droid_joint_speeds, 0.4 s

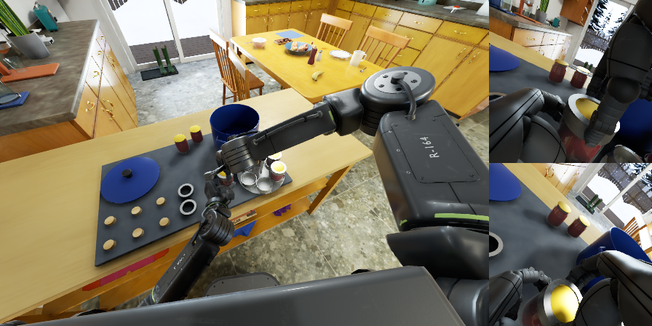R joints 99 22 -114 118 47 -64 93, 458 15 127, 0 1 -100, 95 32 0, 49, tips 12 8 104, 20 69 105, 5 69 105, -8 36 47, -18 35 43. L joints -3 11 -45 122 -46 -65 125, 454 19 82, 70 -55 -46, -62 -79 0, 52, tips 12 -7 105, 20 -71 105, 6 -71 105, -9 -35 49, -18 -35 44. Torso joints 719. Base. Camera 128 -9 583, 61 -8 -79, -12 -99 0

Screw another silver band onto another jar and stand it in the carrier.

[0.45, -0.05, -0.57, -0.35, 1.45, 1.50, -2.47, 0.58, 0.000, 0.000, 0.000, 0.000, 0.000, 0.000, 0.000, 0.000, 0.000, 0.000, 0.000, 0.000, 0.000, 0.000, 0.000, 0.37, 0.73, -0.05, 0.04, 1.11, 0.70, -0.29, 0.23, 0.000, 0.012, 0.000, 0.000, -0.010, 0.000, 0.000, -0.012, 0.000, 0.000, 0.003, 0.010, -0.001, 0.003, 0.008, -0.003, 0.000, 0.000, 0.000]
